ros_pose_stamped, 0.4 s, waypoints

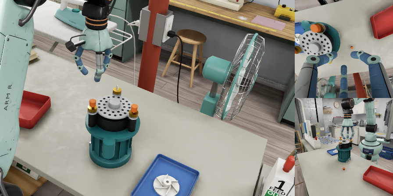R 478 -99 261, 1 0 -100, 91 40 1, 40, tips 0 -28 146, 25 14 146, -24 14 146. Base. Camera -286 -227 733, 82 -4 -58, 4 -99 13
pose: {position: {x: 0.4778, y: -0.0992, z: 0.2611}, orientation: {x: 0.546, y: 0.838, z: 0.003, w: 0.005}}
gripper: {position: 0.0403}
thumb: {thumb_x: 0.0000, thumb_y: -0.0279, thumb_z: 0.1465}
index: {index_x: 0.0248, index_y: 0.0142, index_z: 0.1462}
middle: {middle_x: -0.0242, middle_y: 0.0141, middle_z: 0.1463}
base: {forward: 0.0000, left: 0.0000, turn_left: 0.000}

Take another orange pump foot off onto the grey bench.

pose: {position: {x: 0.3740, y: -0.1130, z: 0.2612}, orientation: {x: 0.562, y: 0.827, z: -0.001, w: 0.005}}
gripper: {position: 0.0404}
thumb: {thumb_x: 0.0000, thumb_y: -0.0283, thumb_z: 0.1465}
index: {index_x: 0.0248, index_y: 0.0143, index_z: 0.1462}
middle: {middle_x: -0.0247, middle_y: 0.0146, middle_z: 0.1464}
base: {forward: -0.0002, left: -0.0001, turn_left: 0.000}
